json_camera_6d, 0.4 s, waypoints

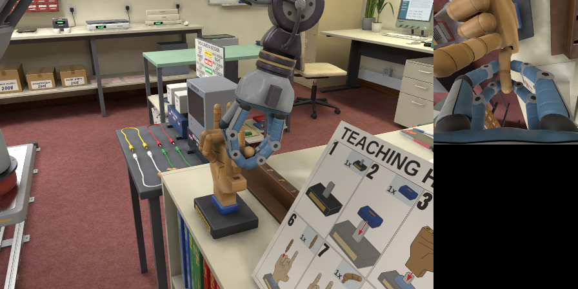R 47 21 615, -28 91 30, 95 23 20, 15, tips 18 -17 146, 18 14 146, -18 5 146, -18 -6 146. Camera 460, -1 -91 -41
{"arm": {"position": [0.047, 0.021, 0.615], "rotation": [-0.116, -0.340, 0.933, 0.953, 0.227, 0.201], "gripper": 0.015, "thumb": [0.018, -0.017, 0.146], "index": [0.018, 0.014, 0.146], "middle": [-0.018, 0.005, 0.146], "ring": [-0.018, -0.006, 0.146]}}

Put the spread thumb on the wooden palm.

{"arm": {"position": [0.047, 0.022, 0.616], "rotation": [-0.115, -0.337, 0.935, 0.952, 0.230, 0.201], "gripper": 0.000, "thumb": [0.018, -0.006, 0.142], "index": [0.018, -0.001, 0.140], "middle": [-0.018, -0.011, 0.138], "ring": [-0.018, 0.009, 0.139]}}
